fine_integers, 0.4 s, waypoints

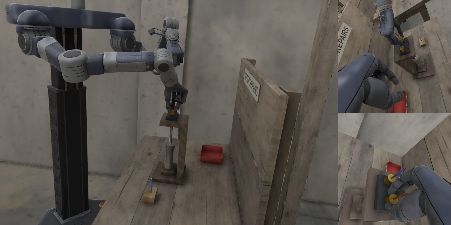R 510 159 312, -1 0 -100, -28 96 0, 14, tips 16 32 124, 24 61 125, 5 61 125, -9 41 58, -21 40 53. L 312 327 434, 0 0 -100, -86 51 0, 5, tips 15 -32 124, 16 -61 125, 6 -44 74, -10 -40 66, -21 -39 60. Base. Camera 1285 -613 642, -68 67 -30, 68 73 6
51014,15944,31199,4395,-31049,-42,1448,1646,3163,12426,2383,6104,12462,548,6119,12512,-940,4081,5839,-2132,4006,5254,31214,32734,43358,15506,-27280,14,505,1463,-3211,12449,1556,-6050,12489,616,-4382,7442,-987,-4006,6596,-2134,-3892,5980,0,0,0

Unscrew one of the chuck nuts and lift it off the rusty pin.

50948,16018,31227,-2904,-31285,-10,2106,1646,2863,12426,2383,6404,12462,548,6519,12512,-948,4110,5884,-2128,3929,5333,31158,32675,43380,15508,-27279,17,553,1467,-3222,12449,1524,-6115,12500,611,-4369,7437,-990,-4008,6600,-2104,-3894,5991,-2,-6,-2
